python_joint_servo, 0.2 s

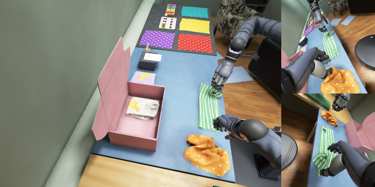R joints 61 63 -72 133 75 -60 2, 379 -144 892, -3 -6 -100, 41 91 -7, 78, tips 15 1 124, 21 94 127, 4 94 125, -12 96 121, -28 96 107. L joints 74 71 -77 119 108 -61 -41, 413 210 931, 0 0 -100, -13 99 0, 20, tips 15 -31 123, 21 -66 125, 4 -65 125, -12 -67 122, -28 -69 109. Torso joints 656. Base. Camera 688 649 1588, 14 -66 -73, -98 -19 -1
right.servo_j([1.069, 1.108, -1.250, 2.323, 1.304, -1.043, 0.030])
right.gripper.move(0.078)
right.move_thumb(0.015, 0.001, 0.124)
right.move_index(0.021, 0.094, 0.127)
right.move_middle(0.004, 0.094, 0.125)
right.move_ring(-0.012, 0.096, 0.121)
right.move_little(-0.028, 0.096, 0.107)
left.servo_j([1.286, 1.242, -1.342, 2.084, 1.878, -1.065, -0.711])
left.gripper.move(0.020)
left.move_thumb(0.015, -0.031, 0.123)
left.move_index(0.021, -0.066, 0.125)
left.move_middle(0.004, -0.065, 0.125)
left.move_ring(-0.012, -0.067, 0.122)
left.move_little(-0.028, -0.069, 0.109)
torso.move(0.656)
base.move(0.000, 0.000, 0.000)

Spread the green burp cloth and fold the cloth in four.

right.servo_j([1.054, 1.133, -1.239, 2.337, 1.248, -1.029, 0.125])
right.gripper.move(0.060)
right.move_thumb(0.015, 0.014, 0.124)
right.move_index(0.021, 0.088, 0.125)
right.move_middle(0.004, 0.082, 0.125)
right.move_ring(-0.012, 0.085, 0.121)
right.move_little(-0.028, 0.087, 0.109)
left.servo_j([1.285, 1.236, -1.352, 2.112, 1.790, -1.012, -0.570])
left.gripper.move(0.025)
left.move_thumb(0.015, -0.028, 0.124)
left.move_middle(0.004, -0.066, 0.125)
